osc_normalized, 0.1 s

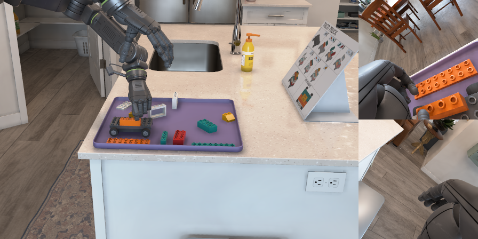R 575 -82 339, 0 0 -100, 100 0 0, 81, tips 13 -10 103, 18 89 104, 3 90 105, -11 90 102, -24 88 86. L 467 238 61, -1 -1 -100, -39 92 0, 13, tips 14 -21 91, 15 -58 91, 5 -37 61, -9 -34 53, -19 -34 48. Base. Camera 779 -954 588, -14 91 -40, 99 15 1

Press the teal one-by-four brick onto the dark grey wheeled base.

[0.000, 0.000, 0.000, 0.000, 0.000, 0.000, -1.00, 0.000, 0.000, 0.000, 0.000, 0.000, 0.000, 0.000, 0.000, 0.000, 0.000, 0.000, 0.000, 0.000, 0.000, 0.000, 0.066, -0.020, 0.009, 0.000, -0.001, 0.202, 0.67, 0.000, 0.000, 0.000, 0.000, 0.000, 0.000, 0.000, 0.000, 0.000, 0.000, -0.001, 0.009, 0.003, 0.000, 0.007, 0.000, 0.000, 0.000]
